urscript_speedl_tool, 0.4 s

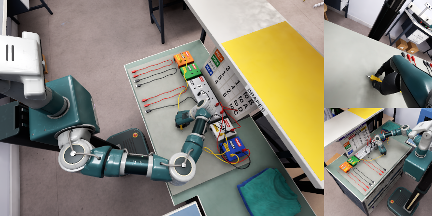R 69 872 239, 0 100 -10, -100 0 0, 0, tips 15 37 124, 16 59 125, 7 44 65, -10 41 58, -22 41 52. Base. Camera 1723, -5 92 38, 100 5 0

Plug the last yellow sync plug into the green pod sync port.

speedl(in_tool([-0.003, 0.090, -0.027, -0.07, 0.01, 0.87]), a=5)
rq_move(255)
set_thumb([0.000, 0.000, 0.000])
set_index([0.000, 0.000, 0.000])
set_middle([0.000, 0.003, -0.004])
set_ring([-0.002, 0.002, -0.002])
set_little([0.000, 0.000, 0.000])
set_base([0.000, 0.000, 0.000])
